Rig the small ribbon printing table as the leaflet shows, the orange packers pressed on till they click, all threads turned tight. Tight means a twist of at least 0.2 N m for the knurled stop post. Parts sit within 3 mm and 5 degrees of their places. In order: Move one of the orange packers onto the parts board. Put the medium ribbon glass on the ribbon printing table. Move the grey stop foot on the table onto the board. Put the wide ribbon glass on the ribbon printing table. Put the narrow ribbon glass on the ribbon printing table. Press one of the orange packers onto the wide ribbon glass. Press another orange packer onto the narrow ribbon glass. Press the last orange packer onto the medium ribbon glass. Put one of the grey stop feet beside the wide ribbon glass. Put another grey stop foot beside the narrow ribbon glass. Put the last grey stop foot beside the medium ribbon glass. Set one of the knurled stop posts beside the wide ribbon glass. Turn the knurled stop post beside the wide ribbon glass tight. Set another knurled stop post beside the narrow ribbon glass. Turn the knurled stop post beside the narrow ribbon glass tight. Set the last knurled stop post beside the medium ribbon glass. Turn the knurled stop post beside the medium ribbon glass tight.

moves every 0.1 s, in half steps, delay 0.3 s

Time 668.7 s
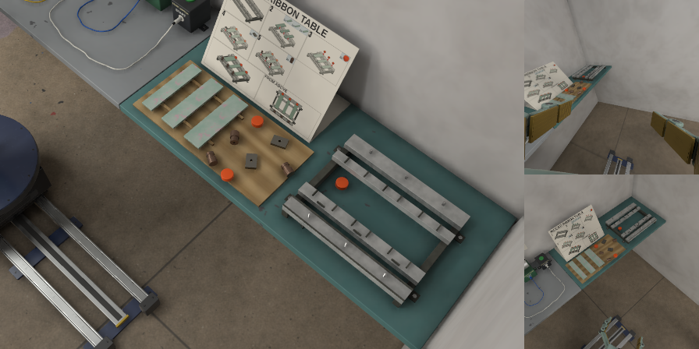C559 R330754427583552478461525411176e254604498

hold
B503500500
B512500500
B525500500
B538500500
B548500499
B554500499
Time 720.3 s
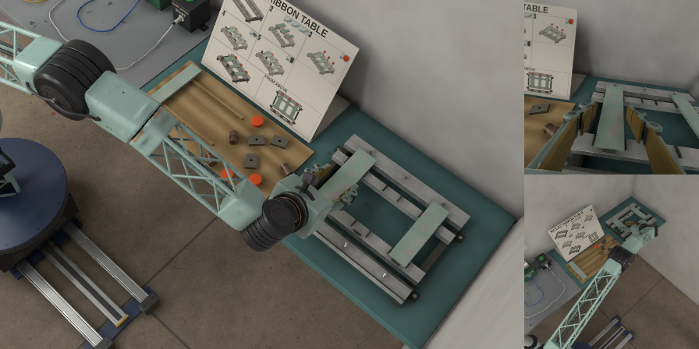C559 R559814441555554563575500434074e418721441

R409498571497498506500
R402500579497496508500
R398500580497494508500
R396500580497494508500
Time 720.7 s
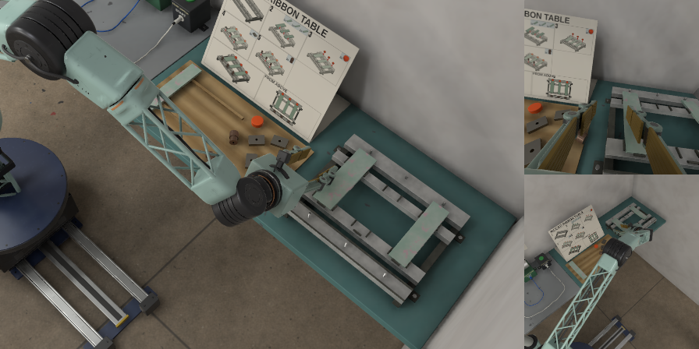C559 R544810452557554562574499433074e412696446

R396500580497494508500
R397498582497492508500
R397500584497492508500
R397500582499494508500
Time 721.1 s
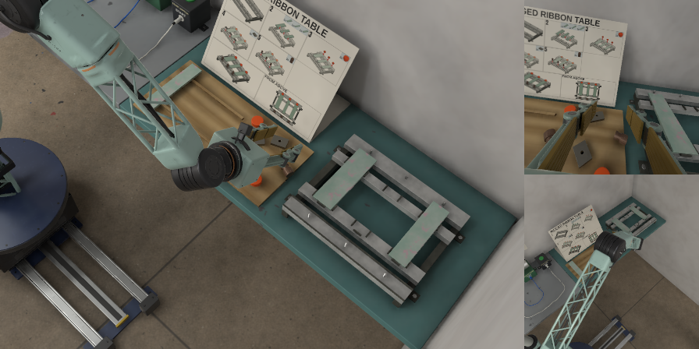C559 R523810468557556560573498432074e404675454

R398500580499494508500
R398502580
R399502585499494506500
R397502582499494506500
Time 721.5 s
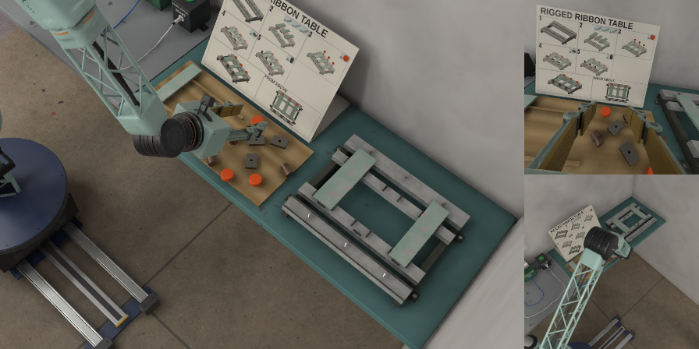C559 R500810485556558559573498432074e397660463

R397500582499494506500
R400502579499496506500
R404502577499496506500
R411506572
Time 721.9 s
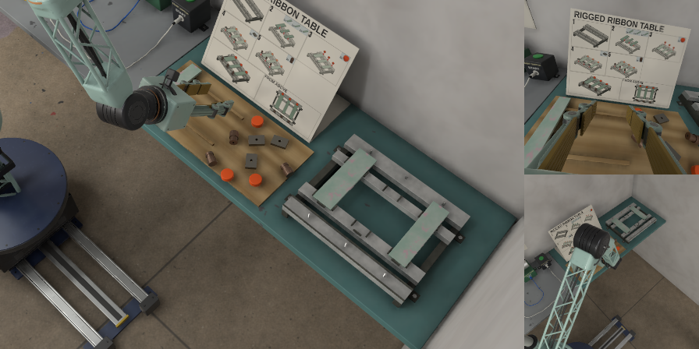C559 R478810502555560558573498432074e391650471

R423512565
R447526545502494504500
R471536527
R489526511
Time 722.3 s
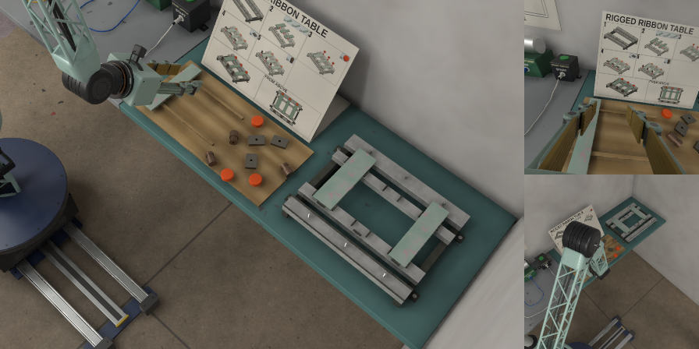C559 R457811518554562556573498432074e387643479

hold
hold
hold
hold
